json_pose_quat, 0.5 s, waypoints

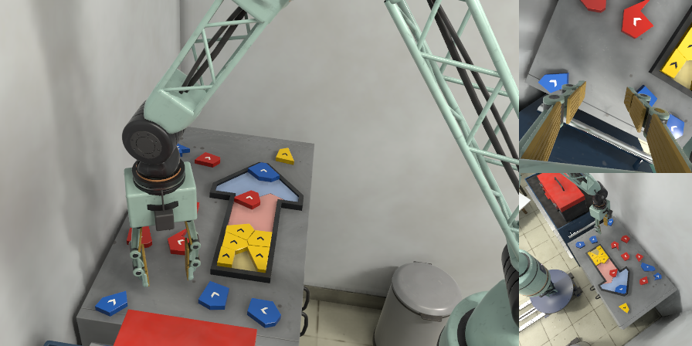R 693 -72 82, -2 -2 -100, -93 -38 3, 76. Base. Camera 469 628 886, 6 -80 -60, -99 -14 8
{"arm": {"position": [0.693, -0.072, 0.082], "rotation": [0.015, 0.829, -0.558, -0.002], "gripper": 0.076}, "base": [0.000, 0.000, 0.000]}

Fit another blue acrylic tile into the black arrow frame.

{"arm": {"position": [0.787, -0.013, 0.062], "rotation": [0.000, 0.851, -0.525, -0.001]}}
